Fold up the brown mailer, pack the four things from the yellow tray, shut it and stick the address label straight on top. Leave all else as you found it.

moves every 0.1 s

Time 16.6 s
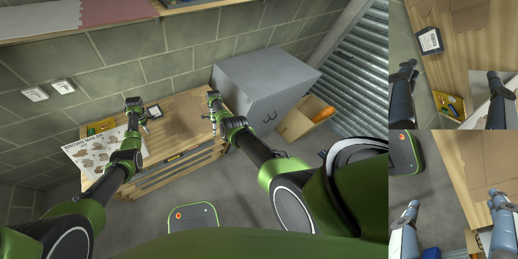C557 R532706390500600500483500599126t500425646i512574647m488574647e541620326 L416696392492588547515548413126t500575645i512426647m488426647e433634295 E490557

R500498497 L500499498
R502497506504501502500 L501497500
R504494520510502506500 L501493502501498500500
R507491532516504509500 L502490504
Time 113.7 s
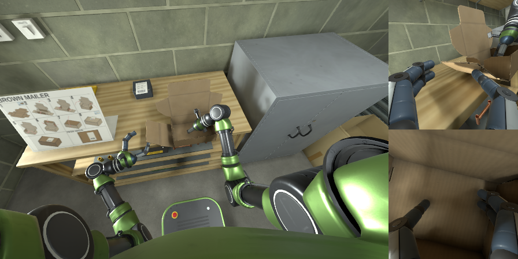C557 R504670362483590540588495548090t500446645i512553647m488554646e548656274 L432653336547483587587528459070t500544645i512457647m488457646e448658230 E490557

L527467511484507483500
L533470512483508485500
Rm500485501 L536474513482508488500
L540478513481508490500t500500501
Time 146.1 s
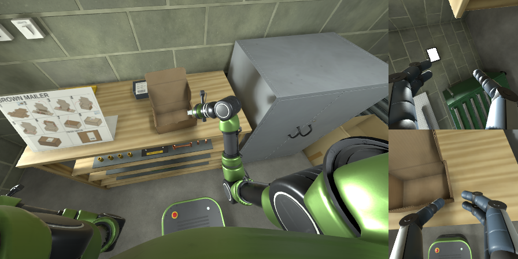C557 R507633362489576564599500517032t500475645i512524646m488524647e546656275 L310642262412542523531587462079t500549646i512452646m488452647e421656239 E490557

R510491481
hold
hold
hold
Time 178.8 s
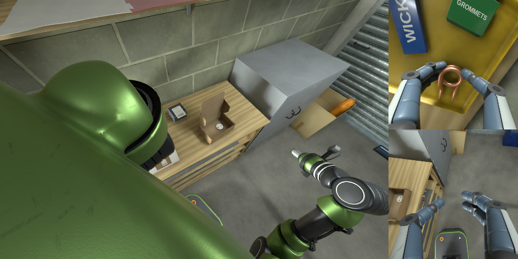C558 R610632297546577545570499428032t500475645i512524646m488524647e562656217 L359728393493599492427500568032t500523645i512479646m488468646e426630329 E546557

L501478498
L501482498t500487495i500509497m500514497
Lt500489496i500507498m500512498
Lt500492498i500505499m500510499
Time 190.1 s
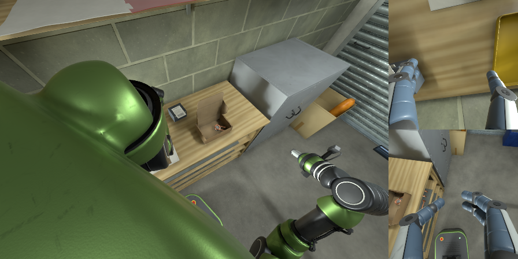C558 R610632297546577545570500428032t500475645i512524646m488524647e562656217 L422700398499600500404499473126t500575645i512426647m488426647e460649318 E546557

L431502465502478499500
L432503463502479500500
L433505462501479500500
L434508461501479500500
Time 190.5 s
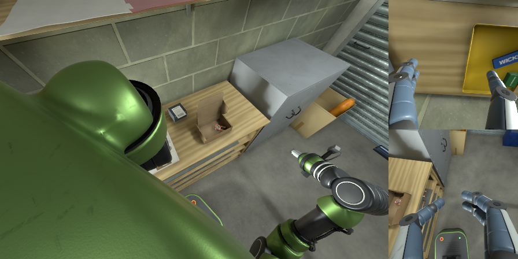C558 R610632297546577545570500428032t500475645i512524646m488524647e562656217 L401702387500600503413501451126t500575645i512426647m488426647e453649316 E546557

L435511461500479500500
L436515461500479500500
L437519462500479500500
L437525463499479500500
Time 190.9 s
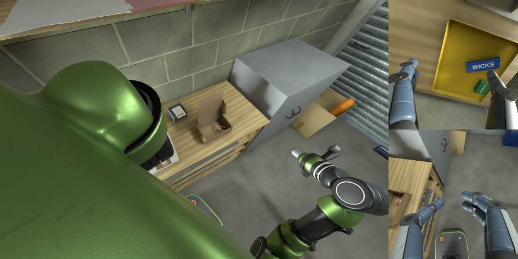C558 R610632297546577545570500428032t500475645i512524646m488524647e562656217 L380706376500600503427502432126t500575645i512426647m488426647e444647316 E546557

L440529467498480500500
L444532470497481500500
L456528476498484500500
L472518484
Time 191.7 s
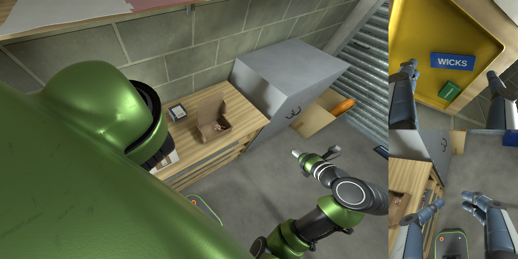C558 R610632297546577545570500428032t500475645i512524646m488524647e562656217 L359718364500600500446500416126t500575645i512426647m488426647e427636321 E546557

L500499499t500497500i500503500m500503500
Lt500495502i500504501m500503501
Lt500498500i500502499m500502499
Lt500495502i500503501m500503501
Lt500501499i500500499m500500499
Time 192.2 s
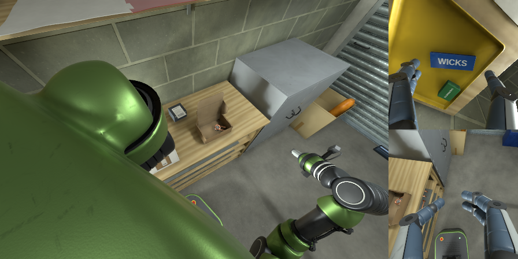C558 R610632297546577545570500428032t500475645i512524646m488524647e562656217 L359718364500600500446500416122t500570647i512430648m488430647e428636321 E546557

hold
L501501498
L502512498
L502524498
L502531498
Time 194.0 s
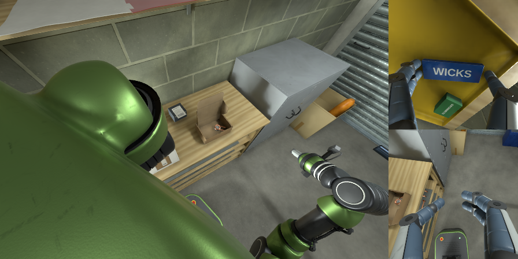C558 R610632297546577545570500428032t500475645i512524646m488524647e562656217 L360729364500600500446500416118t500569646i512434647m488433647e422629327 E546557

Lt500495500i500505500m500505500
Lt500495500i500505500m500505500
Lt500495500i500505500m500505500
Lt500499500i500501500m500501500
Lt500493502i500505501m500505501
Lt500486503i500510502m500510502
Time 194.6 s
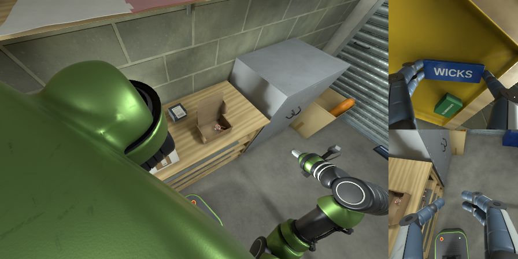C558 R610632297546577545570500428032t500475645i512524646m488524647e562656217 L360729364500600500446500416108t500563646i512438647m488438646e422629327 E546557

Lt500480502i500514502m500514502
Lt500482502i500514502m500514502
Lt500482502i500516502m500515502
Lm500516502
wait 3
L500498498
L500496498
L500490499
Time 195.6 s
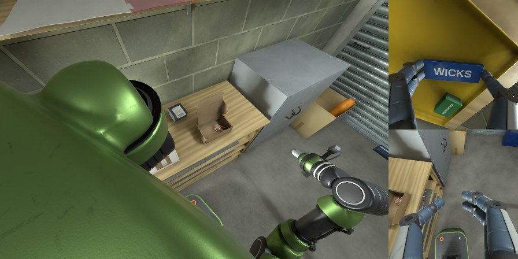C558 R610632297546577545570500428032t500475645i512524646m488524647e562656217 L360729364500600500446500416105t500561646i512439647m488439647e422630326 E546557

L500481499
L501478499
L501483498
L501491498
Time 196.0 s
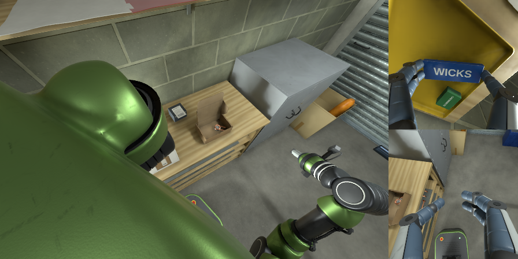C558 R610632297546577545570500428032t500475645i512524646m488524647e562656217 L360724364500600500446500416105t500561646i512439647m488439647e426635323 E546557

hold
hold
hold
L514487504497506499500
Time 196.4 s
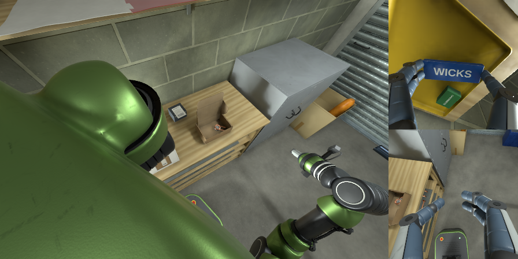C558 R610632297546577545570500428032t500475645i512524646m488524647e562656217 L360723364500600500446500416105t500561646i512439647m488439647e426635322 E546557

L528475509494513498500
L544465516491519497500
L552463521490521497500
L557465526490521497500
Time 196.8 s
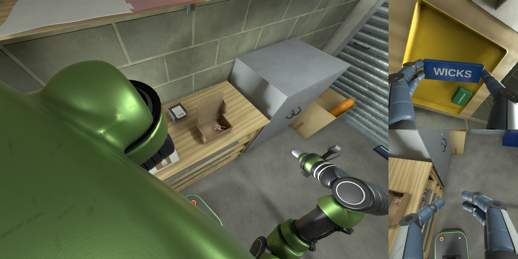C558 R610632297546577545570499428032t500475645i512524646m488524647e562656217 L370715368502600492433496426105t500561646i512439647m488439647e435641321 E546557

L560470530491520497500
L562476533491519498500
L563480535492517498500
L564484536493515500500
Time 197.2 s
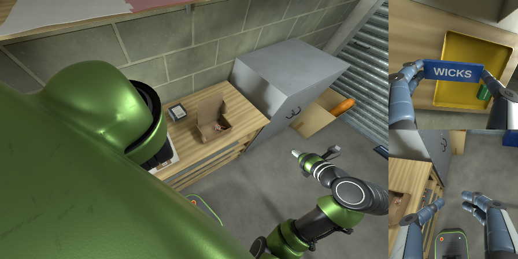C558 R610632297546577545570499428032t500475645i512524646m488524647e562656217 L389706378501598482419490442105t500561646i512439647m488439647e445643324 E546557

L565487537494514500500
L566490536495514501500
L567493536496514501500
L568495533497515502500
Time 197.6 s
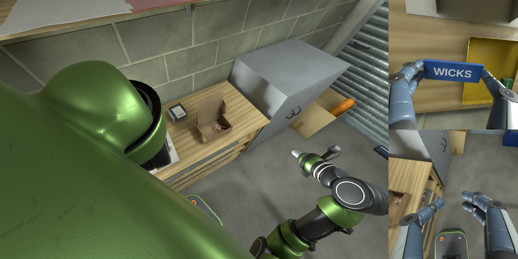C558 R610632297546577545570499428032t500475645i512524646m488524647e562656217 L410703390497597476411486456105t500561646i512439647m488439647e454642329 E546557

L568496530498516502500
L570497525499519501500
L571497519499521500500
L569497511500523499500
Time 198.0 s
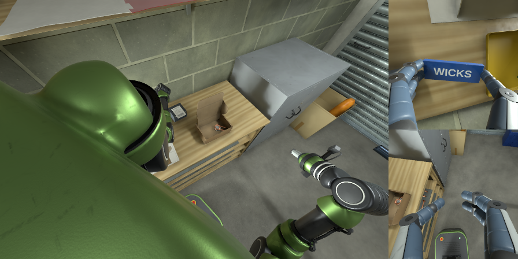C558 R610632296546577545570499428032t500475645i512524646m488524647e562656217 L431702399490596475405484475105t500561646i512439647m488439647e464642332 E546557

L565497503501524497500
L559496494502525496500
L554496487503525494500
L550496481504524493500
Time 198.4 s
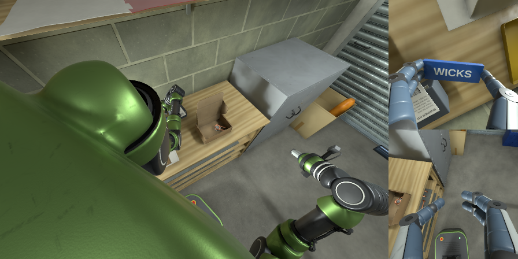C558 R610632296546577545570500428032t500475645i512524646m488524647e561656217 L451702399487597479401487501105t500561646i512439647m488439647e472647324 E546557

L548496476505524492500
L548495471506523491500
L549495467507522490500
L550495463508520488500
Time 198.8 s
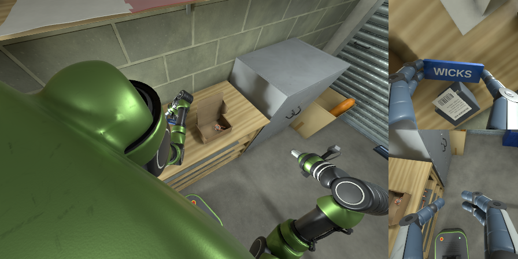C558 R610632297546577545570499428032t500475645i512524646m488524647e561656217 L466700392492599488403495526105t500561646i512439647m488439647e475653309 E546557

L551496460509517487500
L551496459510513487500
L551497460511509487500
L551498462512505487500
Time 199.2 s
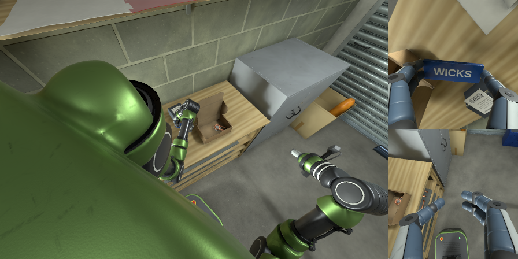C558 R610632297546577545570500428032t500475645i512524646m488524647e561656217 L483700380503600499409503541105t500561646i512439647m488439647e474658291 E546557

L551499464512501487500
L550500467512496487500
L550501470512492488500
L550502475512489489500
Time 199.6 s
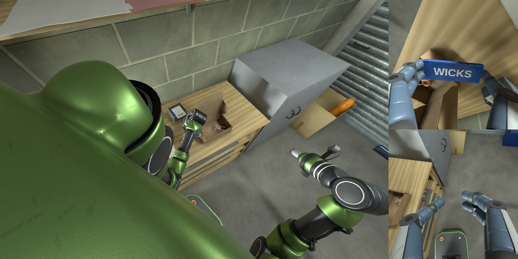C558 R610632297546577545570500428032t500475645i512524646m488524647e561656217 L499699370516598513409510541105t500561646i512439647m488439647e470658279 E546557

L550502479511486490500
L551502485510484491500
L551502492510482492500
L551502500509481494500
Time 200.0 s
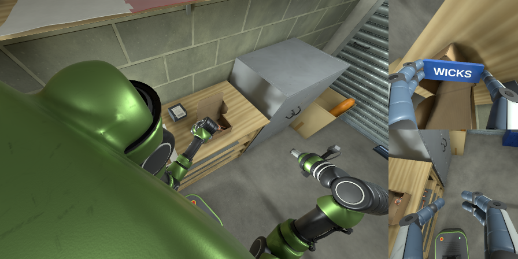C558 R610632297546577545570500428032t500475645i512524646m488524647e561656217 L516700366522593528405515527105t500561646i512439647m488439647e468658277 E546557

L549501509507481496500
L545500519505484498500
L539499529502487501500
L532499537499492503500
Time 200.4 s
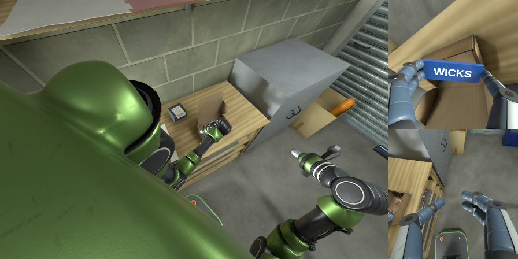C558 R610632297546577545570500428032t500475645i512524646m488524647e561656217 L530701370518591538402516510105t500561646i512439647m488439647e477658286 E546557

L524499544496496506500
L516504547492501508500
L507509546489506509500
L498518539486510509500
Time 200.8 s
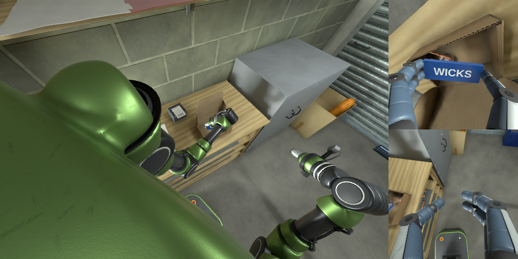C558 R610632297546577545570500428032t500475645i512524646m488524647e561656217 L536702384511594532401509507105t500561646i512439647m488439647e490654301 E546557

L490526529484513509500
L484535517483515508500
L480540506483515508500
L478543498484514507500
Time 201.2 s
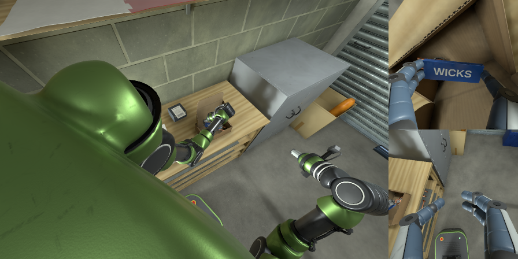C558 R609632296546577545570500428032t500475645i512524646m488524647e561656217 L533712391505599513402502521105t500561646i512439647m488439647e495649312 E546557

L479543494486512506500
L485542494490509504500
L491537495
L496526497
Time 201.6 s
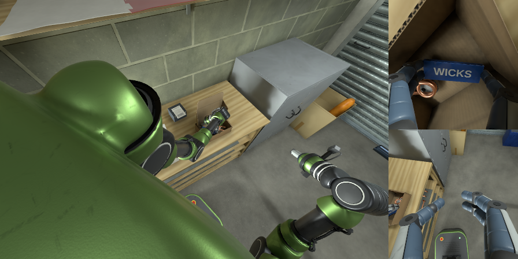C558 R610632297546577545570500428032t500475645i512524646m488524647e561656217 L527726390500600500405500532105t500561646i512439647m488439647e496647316 E546557

hold
hold
hold
hold
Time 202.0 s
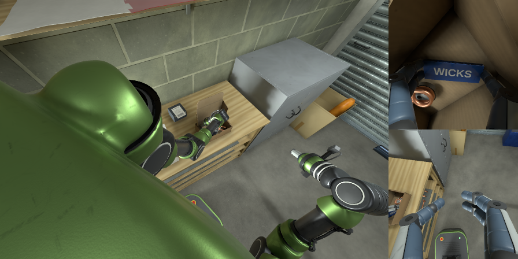C558 R610632297546577545570500428032t500475645i512524646m488524647e561656217 L527730390500600500405500532105t500561646i512439647m488439647e497646317 E546557

Lt500488502i500512502m500512502
Lt500496501i500504501m500504501
Lt500501500i500499500m500499500
Lt500502500i500498500m500498500
Lt500502500i500497500m500497500
Lt500503500i500496500m500496500
Lt500504500
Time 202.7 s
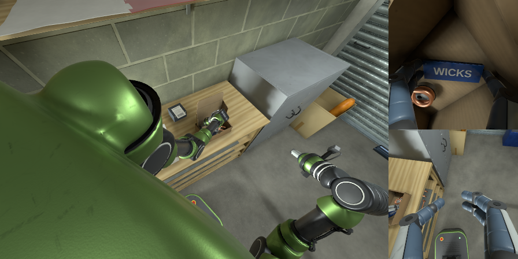C558 R610632297546577545570500428032t500475645i512524646m488524647e561656217 L527729390500600500405500532116t500567646i512433647m488433647e496646317 E546557

Li500498500m500498500
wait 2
L500497499
L501484500501499499500
L503468500503498499500
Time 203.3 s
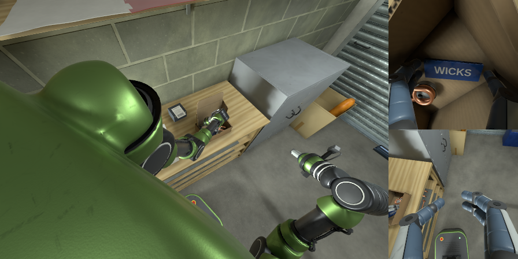C558 R610632297546577545570500428032t500475645i512524646m488524647e561656217 L527727390500600500405500532119t500569646i512433647m488433647e496646316 E546557

L508456502506497497500
L512451502509495496500
L516451502512493495500
L517451501514491494500
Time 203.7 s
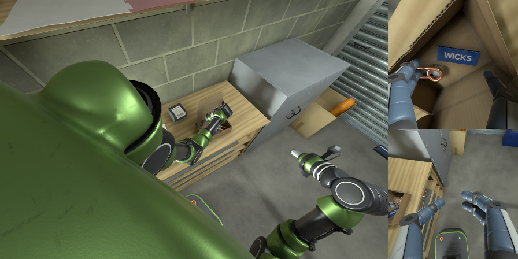C558 R610632297546577545570500428032t500475645i512524646m488524647e561656217 L531713391504599510404501526119t500569646i512433647m488433647e494649312 E546557

L517453498516488492500
L516456495516487491500
L513462491517485489500
L510469488516485489500
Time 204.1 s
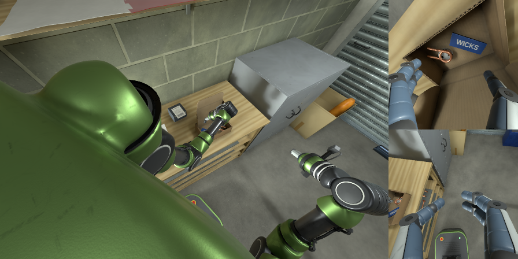C558 R610632297546577545570500428032t500475645i512524646m488524647e561656217 L536699390511595529401508513119t500569646i512433647m488433647e492651306 E546557

L507475485516484488500
L505480484516484488500
L502485483515483487500
L500489482514483487500
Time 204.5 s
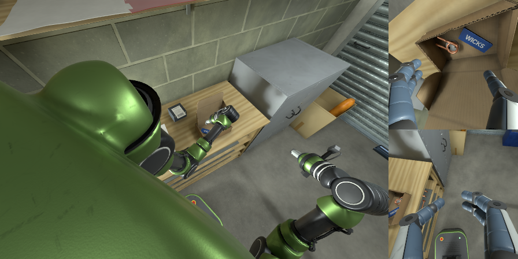C558 R610632297546577545570500428032t500475645i512524646m488524647e561656217 L538693386516587547402520498119t500569646i512433647m488433647e488654299 E546557

L498491481514483487500
L496493481513483487500
L494495481513482487500
L492497481513482486500
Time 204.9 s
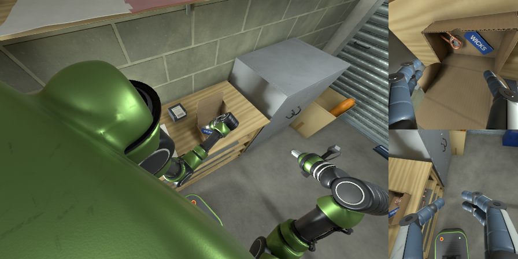C558 R610632297546577545570500428032t500475645i512524646m488524647e561656217 L537691381517576562408535483119t500569646i512433647m488433647e483657291 E546557

L490498482512482486500
L489498483512482486500
L487498484511482486500
L486498485511482486500
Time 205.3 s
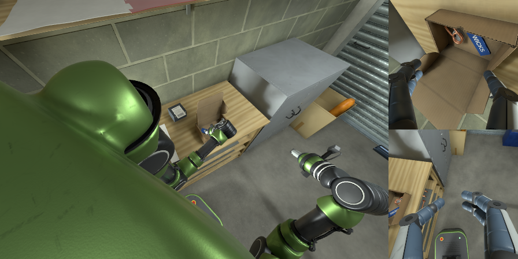C558 R610632297546577545570500428032t500475645i512524646m488524647e561656217 L534690376514565575419551471119t500569646i512433647m488433647e476658284 E546557

L484498487511482486500
L482498489511482486500
L480497491510481485500
L479496493510481485500
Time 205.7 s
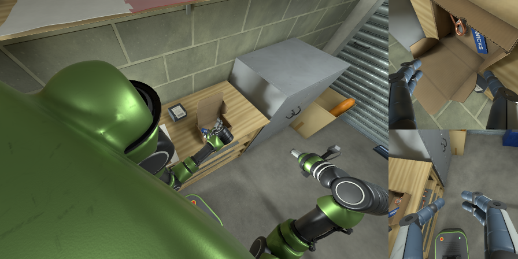C558 R610632297546577545570500428032t500475645i512524646m488524647e561656217 L528689373508554584435566463119t500569646i512433647m488433647e470658279 E546557

L477496495509481485500
L476496497509481485500
L474495500508481485500
L473495501508481485500
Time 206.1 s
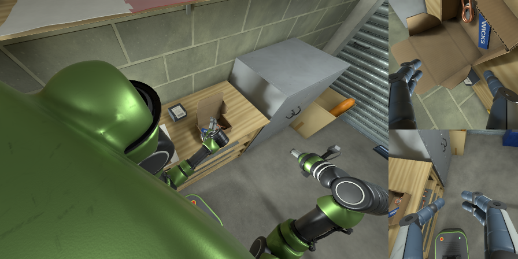C558 R610632297546577545570500428032t500475645i512524646m488524647e561656217 L521688373498545589455579459119t500569646i512433647m488433647e465658275 E546557

L472494504508481485500
L471495505508480485500
L470494508507480485500
L469494509507481484500
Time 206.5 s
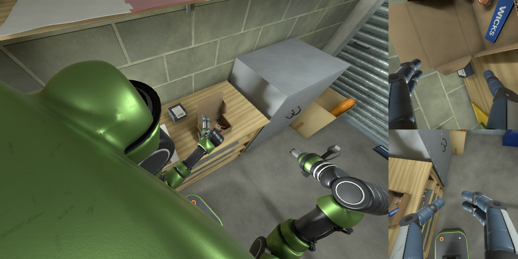C558 R610632297546577545570500428032t500475645i512524646m488524647e561656217 L512686375485539591478588458119t500569646i512433647m488433647e462658272 E546557

L468494511506481484500
L468495513506481484500
L468495515506481484500
L467495517506481484500
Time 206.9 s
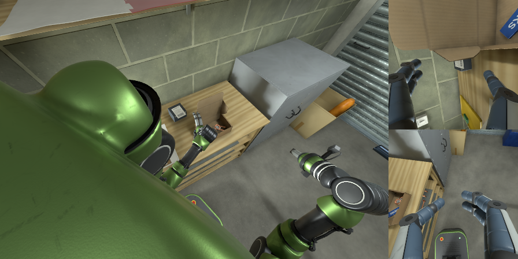C558 R610632297546577545570500428032t500475645i512524646m488524647e561656217 L501684379473537589502593462119t500569646i512433647m488433647e462658269 E546557

L467495518506481483500
L467496519505481483500
L467497520505482483500
L467497522505482483500
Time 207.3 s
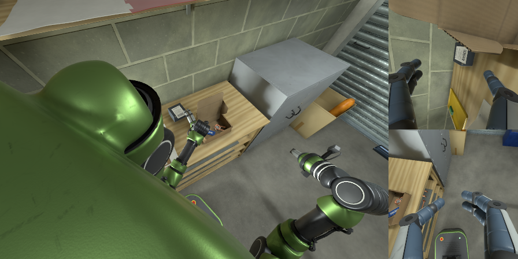C558 R610632297546577545570500428032t500475645i512524646m488524647e561656217 L491683385462538584527592470119t500569646i512433647m488433647e464658269 E546557

L467498523505482483500
L468499524504482482500
L468501524504482482500
L468501525504482482500
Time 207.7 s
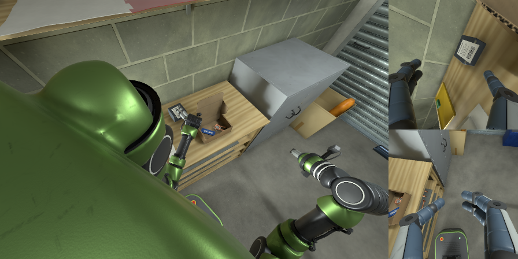C558 R610632297546577545570500428032t500475645i512524646m488524647e561656217 L481684393454543578549585482119t500569646i512433647m488433647e467658272 E546557

L468502524504482482500
L469502525503482482500
L468503524503482482500
L468503525502482482500
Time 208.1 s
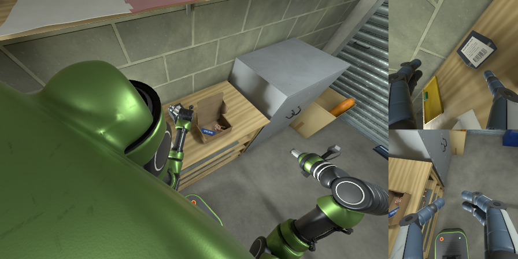C558 R610632297546577545570500428032t500475645i512524646m488524647e561656217 L471685401449550570567574496119t500569646i512433647m488433647e470658278 E546557

L468504524502482482500
L468504523502481482500
L467505522502481483500
L466505520502481483500
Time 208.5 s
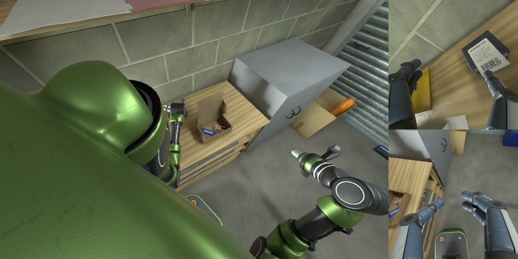C558 R610632297546577545570500428032t500475645i512524646m488524647e561656217 L460687408446559560579560513119t500569646i512433647m488433647e471658287 E546557

L464505519501481483500
L463505517501481483500
L462505514500480484500
L460506511500479485500
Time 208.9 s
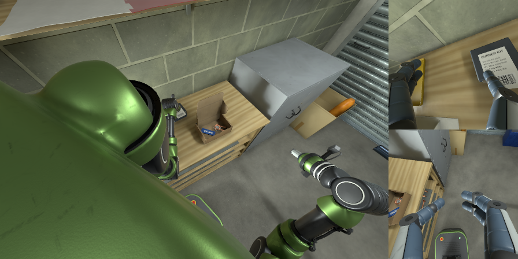C558 R610632297546577545570500428032t500475645i512524646m488524647e561656217 L449689414446569548584545531119t500569646i512433647m488433647e469657295 E546557

L458505508500479485500
L456504505500479486500
L454503501500479486500
L452503497500478487500
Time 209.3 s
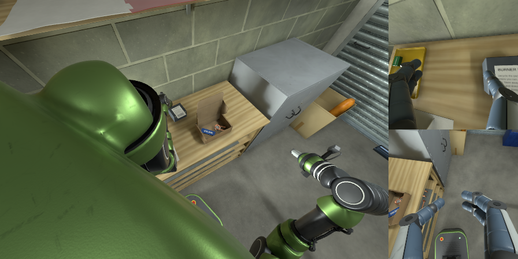C558 R610632297546577545570500428032t500475645i512524646m488524647e561656217 L435691415448577536581532550119t500569646i512433647m488433647e466656302 E546557

L449503493500477488500
L448503489500477488500
L446503485499477489500
L444502482499477490500
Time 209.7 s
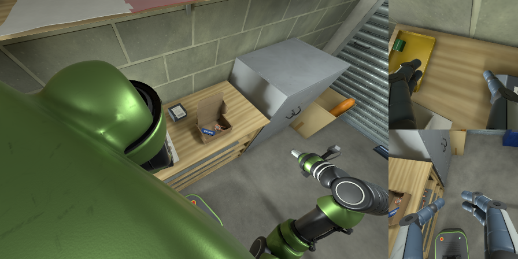C558 R610632297546577545570500428032t500475645i512524646m488524647e562656217 L419693412451584522569522568119t500569646i512433647m488433647e462654306 E546557

L442503479499476490500
L441503478500476491500
L441504475500476491500
L441505474501476492500
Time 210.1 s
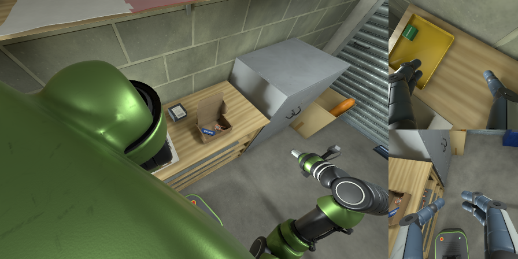C558 R610632297546577545570500428032t500475645i512524646m488524647e562656217 L400694405456589510551516584119t500569646i512433647m488433647e456653308 E546557

L441506472501475492500
L441507471501475492500
L441508471501475493500
L442510471502476493500
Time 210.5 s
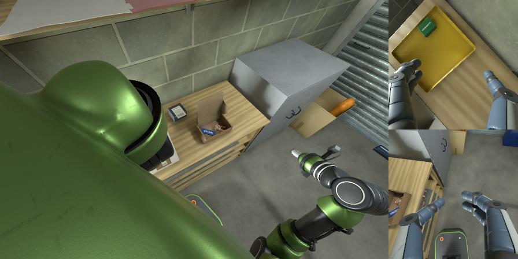C558 R610632297546577545570500428032t500475645i512524646m488524647e562656217 L382697396463593500528511595119t500569646i512433647m488433647e449651310 E546557

L443511471503476493500
L447512473503477493500
L462508480502483495500
L479505488
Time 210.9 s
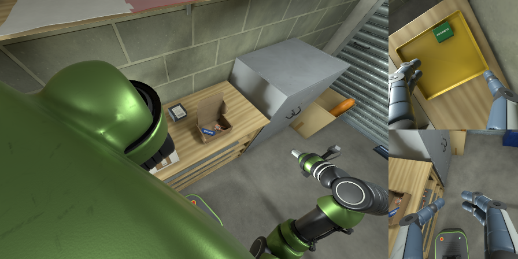C558 R610632297546577545570500428032t500475645i512524646m488524647e562656217 L367701389471595494506508600119t500569646i512433647m488433647e442648311 E546557

hold
hold
hold
hold
